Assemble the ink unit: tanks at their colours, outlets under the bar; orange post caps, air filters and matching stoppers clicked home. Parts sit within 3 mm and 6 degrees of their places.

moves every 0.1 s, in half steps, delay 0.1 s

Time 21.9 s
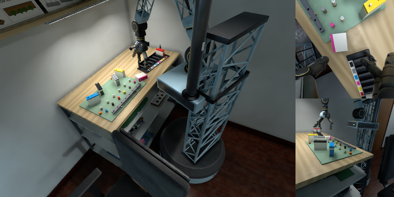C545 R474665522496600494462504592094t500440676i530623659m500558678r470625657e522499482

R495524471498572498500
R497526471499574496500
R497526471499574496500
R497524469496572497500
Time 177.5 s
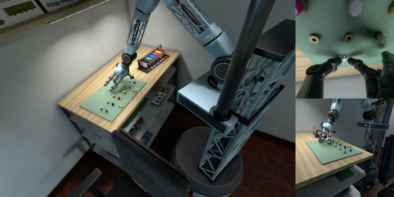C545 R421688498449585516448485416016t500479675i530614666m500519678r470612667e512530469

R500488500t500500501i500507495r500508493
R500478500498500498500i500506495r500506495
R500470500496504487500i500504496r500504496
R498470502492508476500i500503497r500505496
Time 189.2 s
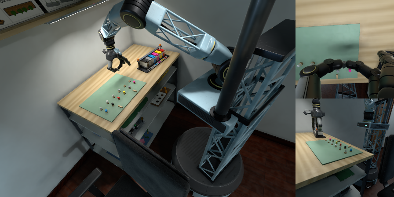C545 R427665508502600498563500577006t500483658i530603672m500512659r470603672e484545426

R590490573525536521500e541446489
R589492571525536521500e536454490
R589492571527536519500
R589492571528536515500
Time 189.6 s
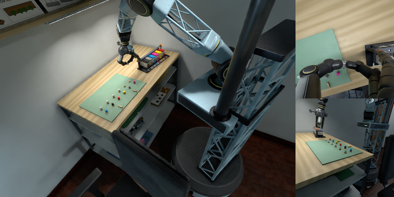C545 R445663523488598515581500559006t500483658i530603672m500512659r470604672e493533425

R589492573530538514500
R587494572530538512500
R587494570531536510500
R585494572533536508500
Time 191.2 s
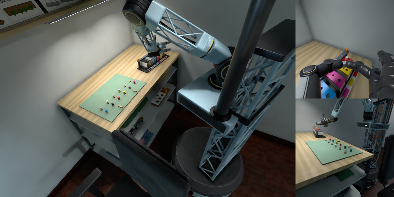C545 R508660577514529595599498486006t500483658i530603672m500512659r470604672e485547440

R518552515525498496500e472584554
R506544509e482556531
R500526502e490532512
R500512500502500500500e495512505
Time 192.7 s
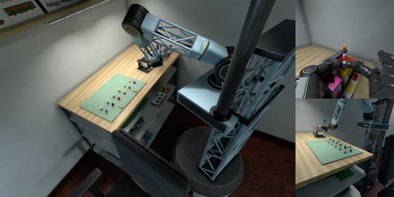C545 R511670580513515598599499487006t500483658i530603672m500512659r470604672e479564451

R500504500
R500504500
hold
hold
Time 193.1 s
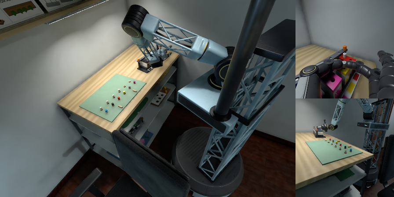C545 R511671580513515598599499487006t500483658i530603672m500512659r470604672e478565451

hold
R500502500t500501500m500498499
Rt500499500m500499500
Rm500501500
hold
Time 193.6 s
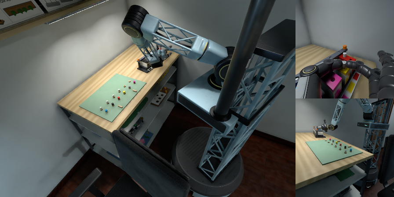C545 R511672580513515598599499487007t500482658i530603672m500513659r470604672e478565451

Rt500499500m500502500
Rt500498500
Rt500495500i500501499m500506500r500501499
Ri500511493m500506500r500511493
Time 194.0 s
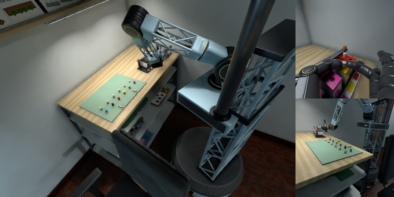C545 R511672580513515598599499487010t500481658i530603672m500514659r470604672e478565451

Rt500497500i500516490r500516490
Ri500516489m500503501r500516489
R500498498t500499500i500512491m500502501r500511492
R499492492t500497500m500504501r500505495
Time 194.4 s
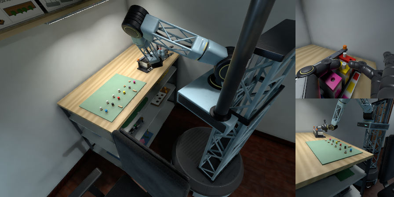C545 R511672580513515598599499487019t500477658i530617663m500520659r470619662e478565451

R499478486t500497500i500505496
R499452486496498501500m500503500r500505496
R499442492487496502500e533420475
R502456498473494503500e548408484
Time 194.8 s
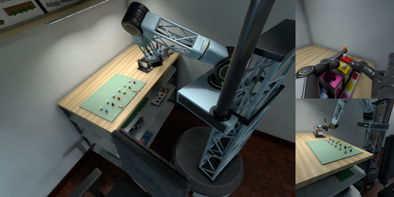C545 R510667577513516598599499487025t500475658i530624657m500523660r470619662e480559449

R500480500463492503500
R502488502457490504500r500503497
R504490503453488504500
R502490502451488501500
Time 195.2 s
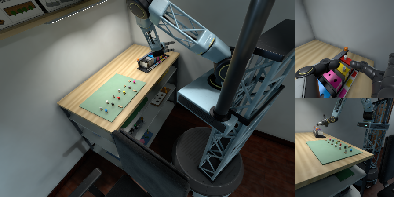C545 R510661577507539592600499493026t500474658i530625657m500524660r470623659e493539449

R501490504447488501500r500504497
R499492504445486500500
R501490506443486500500r500502498
R501490506443484498500
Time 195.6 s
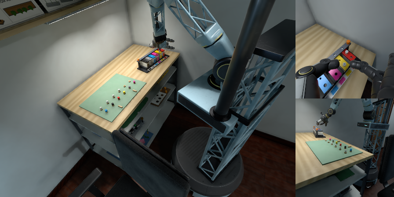C545 R510661577500568573600499501027t500474658i530625657m500524660r470624658e513521456

R499490508446482496500
R501492508448480495500
R499494508448474493500
R499496506453466492500
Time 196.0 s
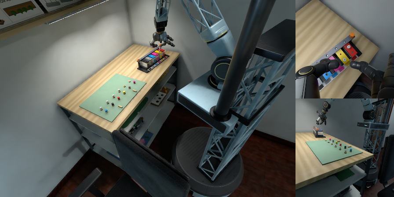C545 R510659577496590543599498514027t500474658i530625657m500524660r470625657e529516467

R501498506459462493500
R499500506465462492500
R497500506470462488500
R497502504475468489500
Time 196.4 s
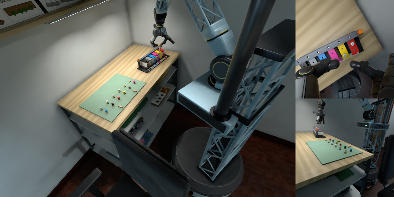C545 R511659578495599513592499538027t500474658i530625657m500524660r470625657e535519479

R497502504483480493500
R500502502491490496500
hold
hold
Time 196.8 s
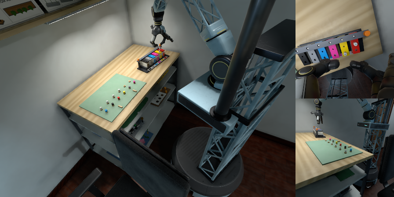C545 R510659578500600500585499553027t500474658i530625657m500524660r470625657e535524486

R500500500
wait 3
R498500500
hold
hold
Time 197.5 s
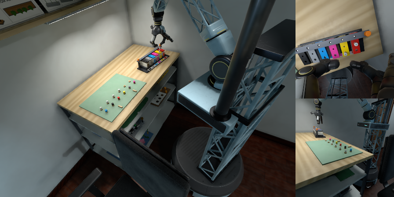C545 R510659578500600500584500553027t500474658i530625657m500524660r470625657e535525486

hold
Rt500497503m500503503
Rt500485513m500516513
Rt500461521m500541520
Rt500446517m500552516
Rt500451508m500545506
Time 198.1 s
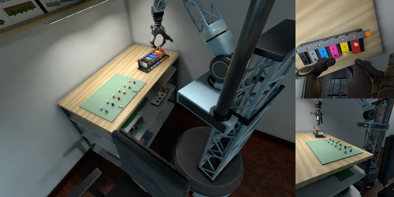C545 R510659578500600500584500553074t500452674i530625657m500550678r470625657e535525486

Rt500465499m500527499
Rt500482496m500516497
Rm500508498
hold
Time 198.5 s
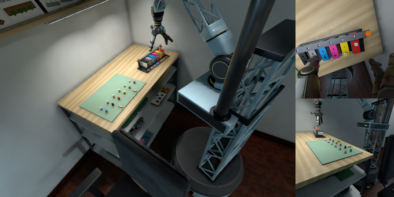C545 R510659578500600500584500553152t500409677i530625657m500588679r470625657e535525486

Rt500502499m500497499
R500500500500498500500t500506500m500492500
Rt500509500m500490500
R500500500500498500500t500510500m500490500
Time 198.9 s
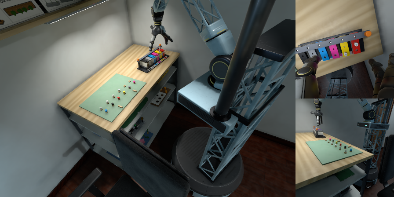C545 R510659578500600500584500554148t500412676i530625657m500584678r470625657e535525486

R500500500500498500500t500510500m500490500
R500502500500496500500t500508500m500489500
R500502500500496498500t500507499m500489499
R500502500500496498500t500506499m500489500
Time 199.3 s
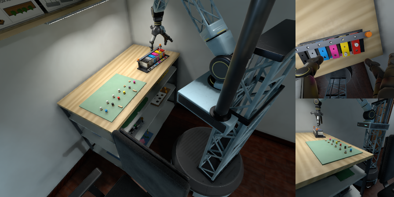C545 R510659578500600500583500556124t500423677i530625657m500571678r470625657e535525486

R500502502502494498500t500506499m500489500
R502502502502494500500t500507499m500489500
R502502500500494500500t500508500m500488500
R502502500500492498500t500509500m500488500
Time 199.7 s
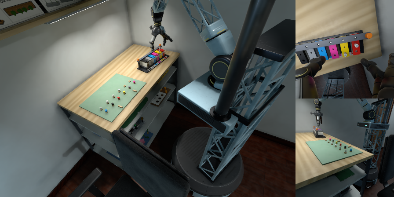C545 R510660578501600501581499559104t500431676i530625657m500558678r470625657e535525486

R500504500502492498500t500509500m500488500
R500504500502492498500t500509500m500488500
R500504502502490498500t500510500m500488500
R500504502502488498500t500510500m500488500
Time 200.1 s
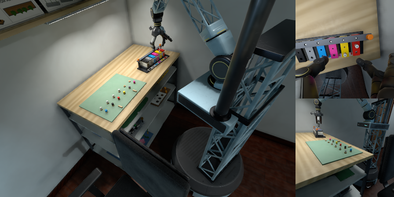C545 R510661578502600502577497564081t500440676i530625657m500544678r470625657e535525486

R500506502500490498500t500510500m500488500
R502506500500490498500t500510500m500488500
R502506500502490498500t500510500m500488500
R500504500502492498500t500511500m500495500
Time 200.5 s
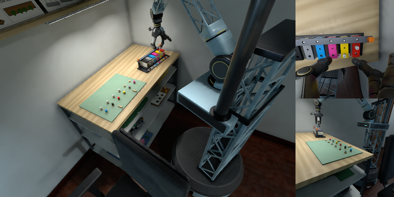C545 R510662579504600503571495570056t500451676i530625657m500530678r470625657e535525487

R500504500502492498500t500512500m500495500
R500508502502492498500t500512500m500497500
R500508500500494500500t500512500
R500506500500496500500t500512500
